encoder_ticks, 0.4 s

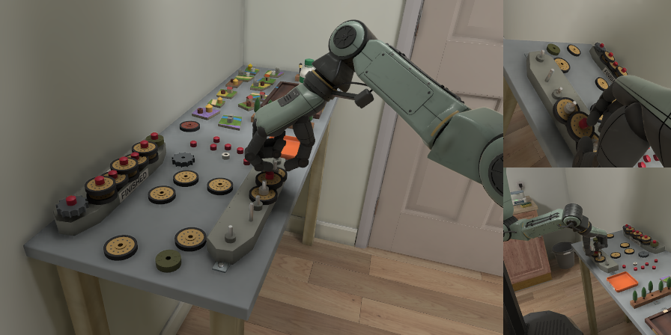R joints 24 -12 119 35 -92 -64, 417 -17 797, 0 0 -100, 70 71 0, 9, tips 22 36 129, 24 76 129, 8 52 88, -14 48 79. Torso joints 654. Base. Camera 66 562 1198, 50 -70 -51, -80 -59 3
2324,1911,3401,2442,1004,1322,9,22,36,129,24,76,129,8,52,88,-14,48,79,654,0,0,2048

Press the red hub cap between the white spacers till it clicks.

2325,1901,3365,2439,1038,1296,10,22,35,129,23,77,132,8,53,89,-14,48,79,654,0,0,2048
